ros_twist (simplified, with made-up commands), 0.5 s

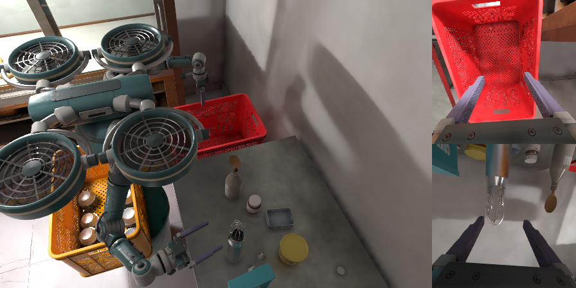R 231 -464 291, 97 24 -9, -24 97 -1, 78. L 397 295 160, 0 0 -100, 0 100 0, 80. Camera 146 -770 1192, 18 58 -80, 96 -29 1

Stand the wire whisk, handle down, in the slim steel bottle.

right_twist: {linear: {x: -0.007, y: 0.006, z: 0.009}, angular: {x: 0.00, y: 0.00, z: 0.00}}
right_gripper: {position: 0.078}
left_twist: {linear: {x: 0.000, y: 0.000, z: 0.000}, angular: {x: 0.00, y: 0.00, z: 0.00}}
left_gripper: {position: 0.080}
